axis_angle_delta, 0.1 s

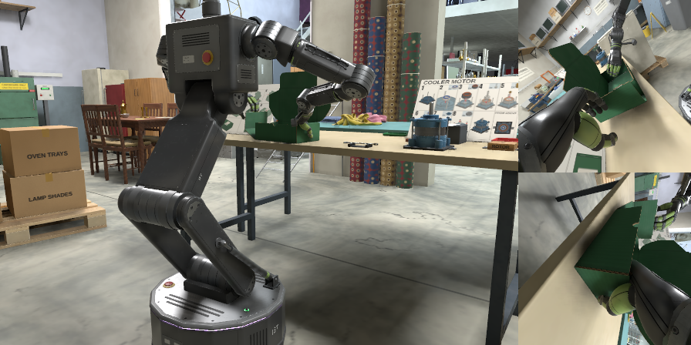R 457 -159 805, 64 -22 -74, 27 96 -5, 3, tips 12 36 123, 17 54 123, 4 55 123, -12 55 120, -27 56 109. L 531 204 894, -2 -33 -94, 4 94 -33, 48, tips 15 -15 124, 21 -77 125, 4 -79 125, -13 -79 121, -28 -81 109. Base. Camera -1125 -916 968, 83 53 -18, 54 -84 -1

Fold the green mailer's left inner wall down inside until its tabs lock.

right position: 0.2 -0.4 -1.4; rotation: -0.33 -0.94 0.02 1.7; gripper: 0.0; thumb: 0.8 3.8 -2.2; index: 0.3 -1.7 -0.8; middle: 0.0 -0.6 -0.4; ring: 0.0 -0.3 -0.1; little: 0.0 0.0 0.0
left position: 0.5 -0.5 -1.5; rotation: -0.77 0.04 -0.63 8.3; gripper: 3.8; thumb: 0.1 -1.0 -0.1; index: 0.0 0.5 0.0; middle: 0.0 0.3 0.0; ring: 0.0 0.0 0.0; little: 0.0 0.0 0.0
base: 0.0 0.0 0.0
